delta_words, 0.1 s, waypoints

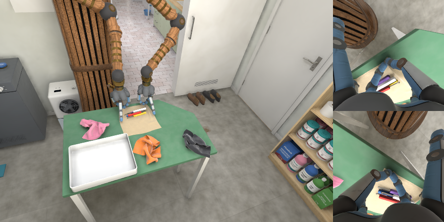R -245 1003 1015, 0 100 0, 99 0 17, 0, tips 0 1 176, 136 0 166, 0 17 177, -137 0 165. L -67 1004 1084, 0 100 0, 87 0 50, 0, tips 0 0 176, 138 0 164, 0 -18 177, -138 0 164. Base. Camera 1860, 7 70 71, 100 -9 0

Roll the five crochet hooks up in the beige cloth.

R down 1 near 1 tipaway 0t500509493i495500503m500482490r506500504 L right 1 down 1 tipaway 0t500489493i495500504m500518490r506500504
